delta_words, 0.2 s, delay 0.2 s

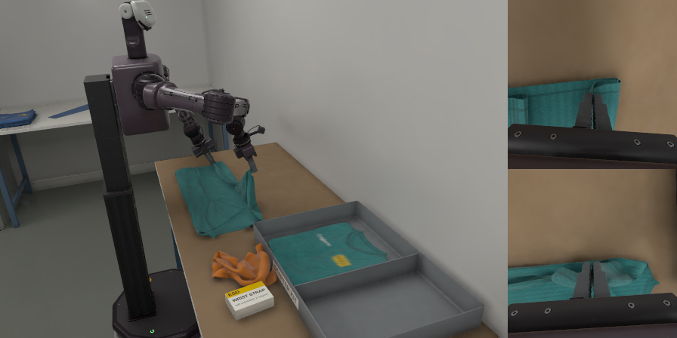R -33 671 1526, 29 95 10, 32 0 -95, 3. L -256 811 1960, 40 91 13, 86 -42 29, 3. Base. Camera 1645, -2 40 92, 100 5 0

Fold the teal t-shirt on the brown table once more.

R left 42 down 26 near 14 tipleft 1 close 1 L right 0 tipaway 0 close 3 B500500500
